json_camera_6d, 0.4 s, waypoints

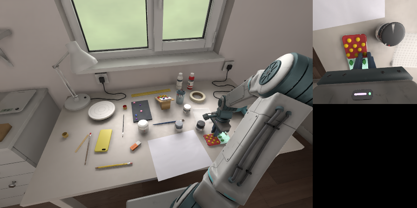R 327 163 782, 0 74 67, -20 -66 72, 14. Base. Head -11 42. Camera 1420, 0 -74 -67
{"arm": {"position": [0.327, 0.163, 0.782], "rotation": [-0.980, 0.133, -0.145, -0.197, -0.660, 0.725], "gripper": 0.014}, "base": [0.000, 0.000, 0.000], "head": [-0.197, 0.740]}

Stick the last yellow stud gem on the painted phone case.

{"arm": {"position": [0.327, 0.157, 0.777], "rotation": [-0.981, 0.129, -0.143, -0.192, -0.662, 0.725], "gripper": 0.014}, "base": [-0.001, 0.000, 0.000], "head": [-0.197, 0.740]}
